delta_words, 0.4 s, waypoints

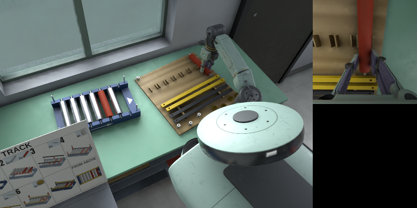R 323 1046 999, 0 100 0, 83 0 56, 31. Base. Camera 1083, 4 81 58, 100 -5 0

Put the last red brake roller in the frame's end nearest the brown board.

R up 36 near 1 tipaway 0 close 9 B500500500
